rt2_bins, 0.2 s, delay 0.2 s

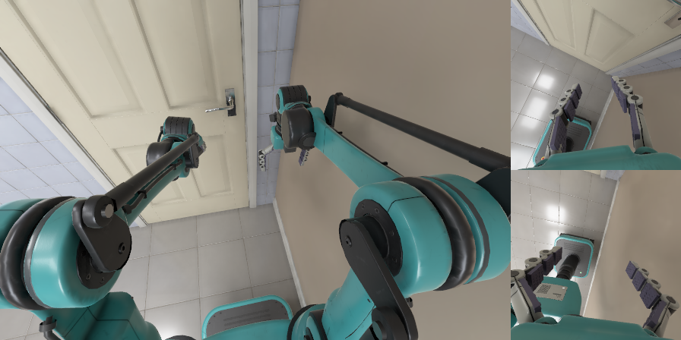R 505 -195 1066, 0 0 -100, 0 -100 0, 116. L 643 92 1029, 46 1 -89, 56 -78 28, 60. Camera 48 -15 1665, 60 -12 -79, -19 -98 0

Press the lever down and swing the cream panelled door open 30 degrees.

0 128 128 128 128 128 128 0 154 114 132 111 112 149 123
